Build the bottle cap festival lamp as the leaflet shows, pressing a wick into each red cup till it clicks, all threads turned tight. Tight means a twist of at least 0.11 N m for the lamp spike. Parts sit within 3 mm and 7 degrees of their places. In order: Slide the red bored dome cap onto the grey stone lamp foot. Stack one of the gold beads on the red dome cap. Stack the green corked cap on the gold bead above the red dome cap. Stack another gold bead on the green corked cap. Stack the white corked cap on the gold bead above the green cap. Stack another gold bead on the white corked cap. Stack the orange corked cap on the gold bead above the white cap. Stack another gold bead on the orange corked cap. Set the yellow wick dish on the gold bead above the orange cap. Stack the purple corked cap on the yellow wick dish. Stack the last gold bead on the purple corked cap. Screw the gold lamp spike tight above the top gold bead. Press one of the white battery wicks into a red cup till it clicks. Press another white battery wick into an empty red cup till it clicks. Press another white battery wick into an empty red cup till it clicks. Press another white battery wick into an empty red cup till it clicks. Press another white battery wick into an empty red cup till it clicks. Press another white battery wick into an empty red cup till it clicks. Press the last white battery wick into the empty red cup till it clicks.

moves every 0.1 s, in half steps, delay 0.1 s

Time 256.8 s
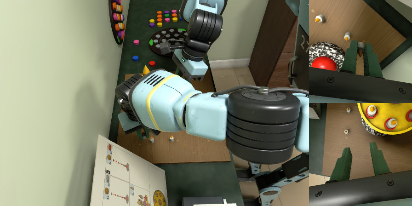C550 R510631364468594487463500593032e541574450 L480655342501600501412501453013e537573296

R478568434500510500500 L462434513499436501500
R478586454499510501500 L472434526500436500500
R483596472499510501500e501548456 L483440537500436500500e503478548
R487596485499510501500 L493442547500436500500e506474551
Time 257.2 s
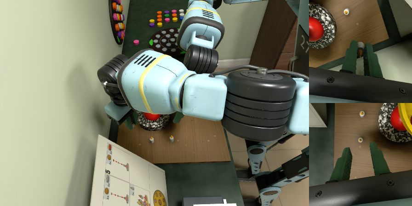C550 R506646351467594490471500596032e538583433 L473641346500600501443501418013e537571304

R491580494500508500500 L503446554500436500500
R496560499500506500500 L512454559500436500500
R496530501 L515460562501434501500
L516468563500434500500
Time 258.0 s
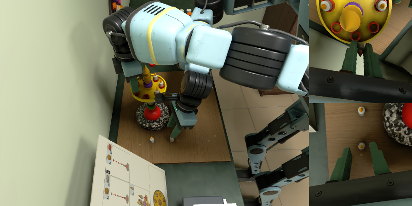C550 R504662350467594491476500597032e539592427 L477626370499600500534501406013e540565324

L497512509501476501500
hold
hold
hold
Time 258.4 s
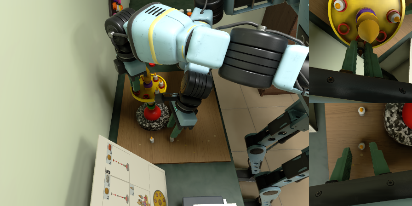C550 R504662350467594491476500597032e539592427 L476628372499600501548501412013e540567327

R499520499500502500500 L504506501500500497500
R496540499 L506512503
R499550499 L504516504500500497500
R497544500 L500512500499500499500
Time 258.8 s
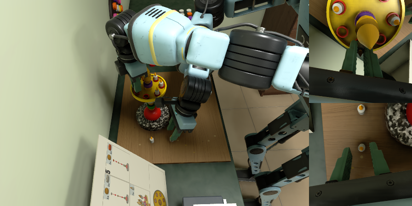C550 R503667349467594492477500597032e540595426 L477630372500600501548501412013e540568328

R499532499 L500514500
R497518500 L500518500
L500520500
R500504500 L500520500
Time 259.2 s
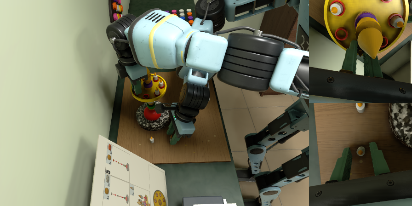C550 R503673349467594492477500597032e541599425 L477633372500600500548500412013e540570329

L503518500
R499502501500500500468 L503516500
L503508500
L503500500
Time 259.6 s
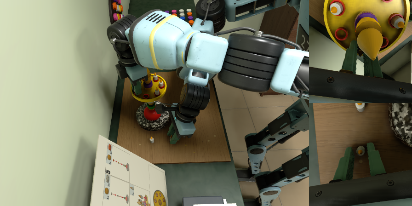C550 R503674349467594492477500597013e541599425 L477633372500600500548500412013e540571328

L503498500
hold
hold
hold
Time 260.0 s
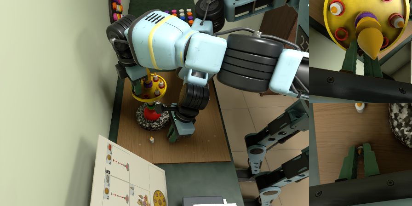C550 R503674349466594492477500597012e541599425 L477633372500600500548500412013e540570328

hold
hold
L503498500499500499510
hold
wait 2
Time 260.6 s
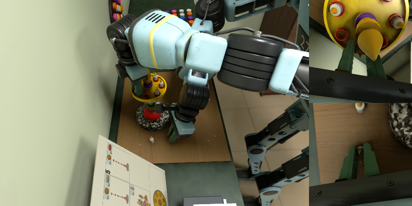C550 R503673349466594492477500597012e541599425 L477633372501600500548499412023e540571329

R509494503500498500500 L500486500
R523478508500496500500 L500464500
R533458521500488500500 L501438496501500501509
R540442536500476500500 L507420487501498499500
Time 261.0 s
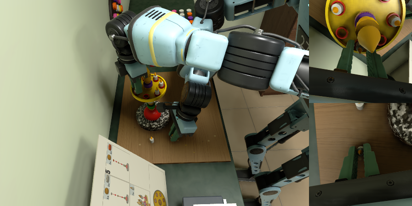C550 R505671350466594491475500597012e540598427 L477629372501600500548499412023e541569329

R535428551500468500500 L511430474503486497500
R526422559500464497500e502440589 L518472462506468491500
R515424565500462497500 L522520446508450489500
R506426568501464499500 L525554435511440489500
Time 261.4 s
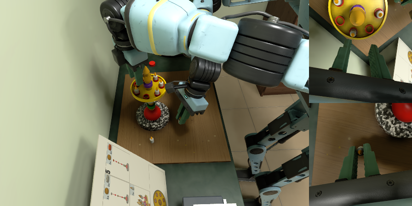C550 R512657360469594484455500590012e540588443 L480617367503600502557500418032e540560320

R501424571501464499500 L526570430514436489500
R497424572500464497500 L528578435515436490500
R488426572499464499500 L522586449517436491500e503518411
R480426570500464500500 L512598470517436494500e503528436
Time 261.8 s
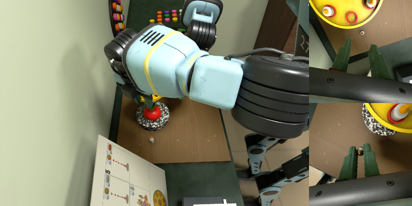C550 R513641375475594477433500574012e545578462 L485630353507599514588500452032e539561296

R467428563501464499500 L506606489516436496500e501538459
R450430554501464499500 L500606497517436497500e500544472
R431440536500462500500 L497594503517442500500e498540482
R417454514500462500500 L494572503514452503500e498528490
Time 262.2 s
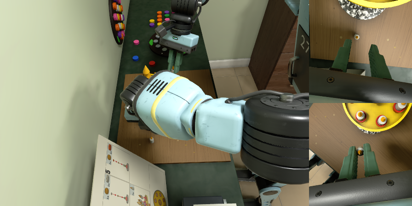C550 R504623390483594470414501551012e551571473 L487655349499595530600500504032e539570285

R411472494500464500500 L496546504510468501500
R409486478501466501500 L497518503504484501500
R415504470501466501500
R427522463501466501500
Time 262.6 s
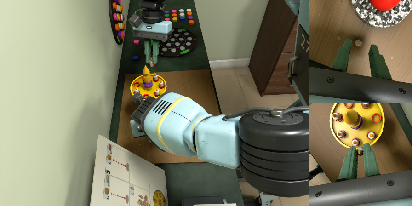C550 R485618388492594467404501527012e543573457 L486663350492594534597500524032e539572285

R446536461500466503500
R474542466500472503500
R493536479501480501500
R500520492
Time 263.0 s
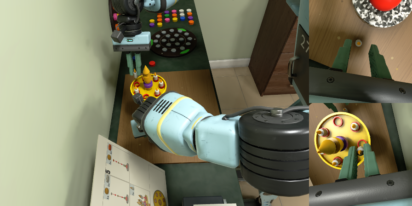C550 R476624381499594466400501507012e540577444 L486663350492594534597500524032e539572285

hold
R500502500500500500500
hold
hold
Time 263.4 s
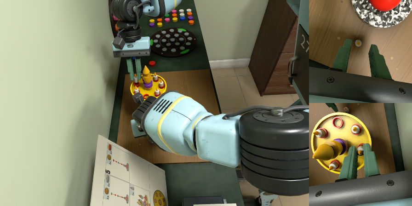C550 R476627380500594466400501502012e539578442 L486663350492594534597500523032e539572285

R499504499499500501500 L497520500
R497510500 L496540501499500499500
R496514501 L497550503
R499512501 L499544504
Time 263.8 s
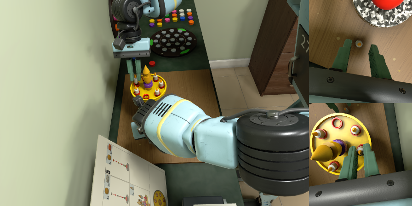C550 R475628380499594465400500502012e539579442 L486668350492594534597499523032e538577287

R500514500 L499532501
R500518500 L499518501
R500520500
R500528500 L499504501
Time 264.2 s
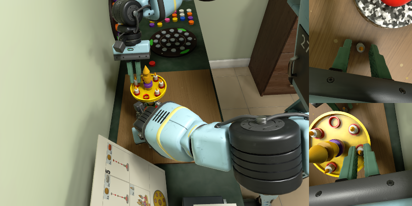C550 R475630380499594465400500502012e539580442 L486674350492594534597500523032e538581288

R499518499
R500514500 L500502500501500499468
R500506500
R499498499
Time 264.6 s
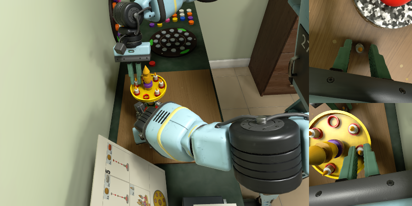C550 R476631380499594465400500502012e539581443 L486675351493594534597499523016e538582288

R499496499
hold
hold
hold
R500500500
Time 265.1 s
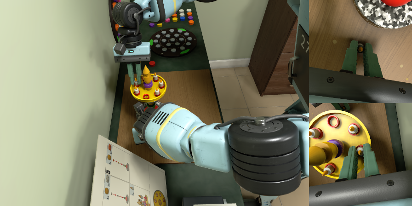C550 R475631380500594466400500502012e539581442 L486674351493594534597499523012e538581288

hold
hold
hold
R500500500500500500510
L500500500
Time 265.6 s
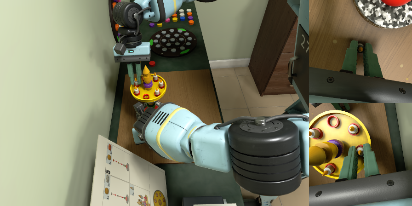C550 R475631380499594465400500502012e539581442 L486674350493594534597499523012e538581288

hold
hold
R500500500
R499484504 L500482500
R496462510500500500538 L500456500
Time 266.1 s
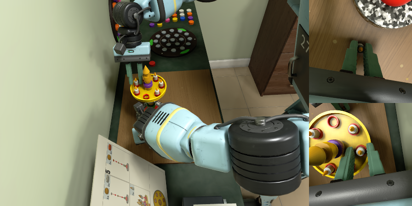C550 R475631380499594465400500502022e539580442 L486674350493594534597499523012e538580287

R490444527 L499426501
R488440550 L501412501
R489444568 L500400503e508432491
R495454576499500501500 L500396506e511432494
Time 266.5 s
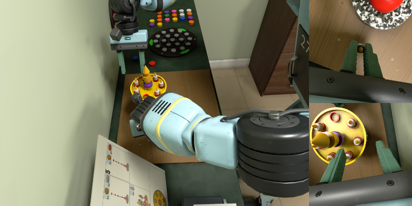C550 R474621385499594466400500502060e540576444 L486661351492594534597499524012e539572285

R497470567 L500394511
R496480550 L500398517
R497492525 L498408531
L495422551
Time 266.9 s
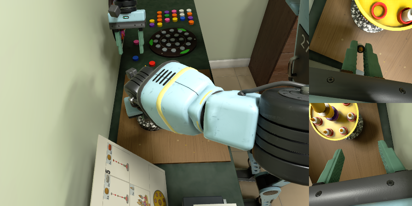C550 R473613399498594465400499502060e542572452 L486638353492594534597499524012e542559284

R499500501 L495440559499500501500
L496456558
L498486540
L497518520e495506523
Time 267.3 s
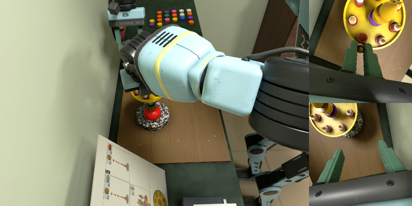C550 R472613400499594465400499502060e542572453 L485625364492594533597500523012e541554292

L499526507
L499510501
hold
hold
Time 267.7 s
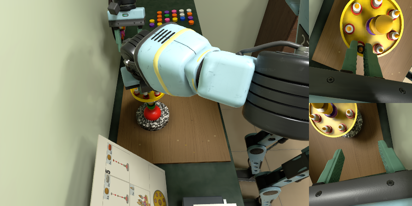C550 R472613400499594465400499502060e542572453 L484627367492594534597500523012e541555295

L500506500
L500512500
L500514500
L500514500499500499500
L500516500
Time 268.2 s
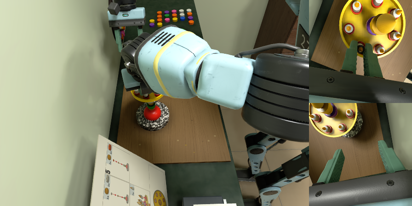C550 R472613400499594465400499502060e542572453 L484629367492594534597500523012e540556295

L500518500
L500518500
L500518500
L501520499
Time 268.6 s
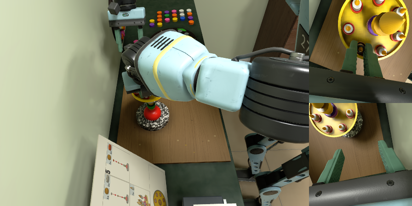C550 R472613400498594465400499502060e542572453 L484632367492594533597500523012e540558296

L499516499
L499508499
L500500500
L500498500
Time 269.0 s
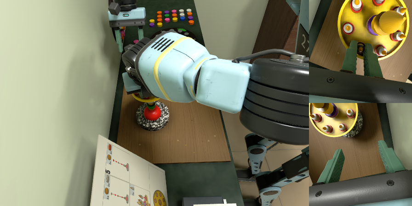C550 R473613400499594465400499502060e542572453 L485632367492594534597499523013e540558295

hold
hold
hold
L499498499500500500510
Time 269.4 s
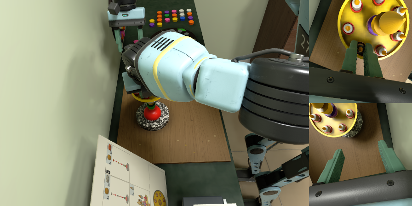C550 R472613400499594465400499502060e542572453 L485632367493594533597499523013e540558295

hold
hold
hold
L501498499
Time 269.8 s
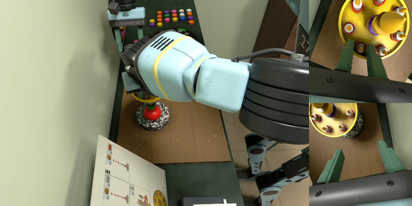C550 R472613400499594465400499502060e542572453 L484632367492594533597500523023e540558295

L504488490
L505476480500500500537
L508462469
L514450460e519462463
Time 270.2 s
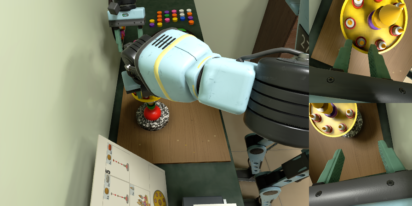C550 R472613400499594465400499502060e542572453 L486627363492594533597500523044e541555291

L516444457
L514448460
L511462469
L508472477
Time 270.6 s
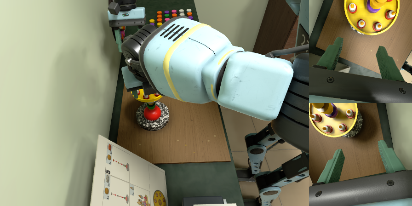C550 R472613400499594465400499502060e542572453 L488617355492594533597500523060e545548285

L504486490
L500494497
L500500500
hold
